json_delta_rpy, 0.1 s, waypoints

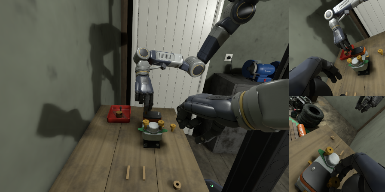R 485 -48 134, 0 0 -100, -14 99 0, 17, tips 14 31 124, 24 63 125, 5 63 124, -10 40 59, -21 40 54. L 396 245 227, 15 -27 -95, -47 82 -31, 32, tips 15 -23 124, 24 -70 126, 7 -70 125, -10 -40 66, -21 -39 60. Base. Camera 534 518 430, -6 -92 -39, -100 4 6

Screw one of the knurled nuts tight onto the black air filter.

{"right": {"position": {"x": -0.5, "y": 1.1, "z": 0.5}, "rotation": {"roll": 0.2, "pitch": -0.4, "yaw": -37.1}, "grip": 0.02, "thumb": {"thumb_x": 3.3, "thumb_y": 22.3, "thumb_z": -8.3}, "index": {"index_x": -2.0, "index_y": -10.8, "index_z": -3.6}, "middle": {"middle_x": -0.1, "middle_y": -9.2, "middle_z": -4.0}, "ring": {"ring_x": -0.1, "ring_y": 0.6, "ring_z": -1.8}, "little": {"little_x": 0.2, "little_y": 0.5, "little_z": -1.0}}, "left": {"position": {"x": 0.2, "y": 0.5, "z": -0.2}, "rotation": {"roll": 0.0, "pitch": 0.1, "yaw": -0.2}, "thumb": {"thumb_x": 1.1, "thumb_y": 1.2, "thumb_z": 0.1}, "index": {"index_x": 0.5, "index_y": -0.1, "index_z": -0.1}, "middle": {"middle_x": 0.0, "middle_y": -0.3, "middle_z": -0.1}, "ring": {"ring_x": -0.1, "ring_y": -0.1, "ring_z": -0.7}, "little": {"little_x": 0.6, "little_y": -0.1, "little_z": -0.5}}, "base": {"forward": 0.1, "left": 0.3, "turn_left": 0.0}}
